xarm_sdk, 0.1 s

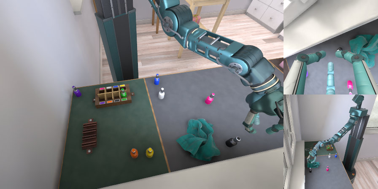R 789 -4 198, 42 0 -91, -89 -17 -42, 32, tips 0 -24 152, 21 12 152, -21 12 152. Base. Camera 689 -418 622, -47 36 -80, 61 79 -1
arm.set_servo_cartesian([789.4, -4.0, 198.2, -155.3, -4.1, -81.1])
arm.set_gripper_position(182)
arm.move_thumb(0.0, -24.1, 152.2)
arm.move_index(20.7, 12.0, 152.3)
arm.move_middle(-21.1, 12.2, 152.3)
base.move(0.0, 0.0, 0.0)

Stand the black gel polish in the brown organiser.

arm.set_servo_cartesian([789.5, -4.0, 177.0, -155.3, -4.1, -81.1])
arm.move_thumb(0.0, -23.7, 152.1)
arm.move_index(20.8, 11.7, 152.2)
arm.move_middle(-20.7, 11.9, 152.2)
